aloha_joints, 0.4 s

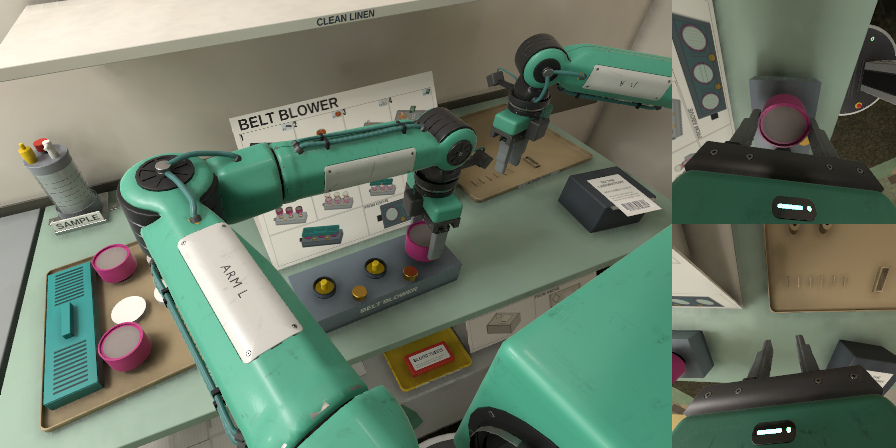R joints 81 67 -73 119 -89 99 49, 486 -338 121, -1 0 -100, 5 -100 0, 34. L joints 95 8 -94 107 93 -86 -8, 438 -80 88, 0 0 -100, -96 27 0, 67. Torso joints 554. Base. Camera 96 294 610, 62 -35 -70, -52 -85 -4
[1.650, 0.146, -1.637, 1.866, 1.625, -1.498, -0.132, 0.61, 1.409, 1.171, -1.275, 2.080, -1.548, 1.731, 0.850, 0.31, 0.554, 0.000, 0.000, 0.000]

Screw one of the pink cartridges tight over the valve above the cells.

[1.658, 0.145, -1.649, 1.864, 1.630, -1.486, -0.301, 0.56, 1.411, 1.170, -1.274, 2.079, -1.546, 1.733, 0.849, 0.31, 0.553, 0.000, 0.000, 0.000]
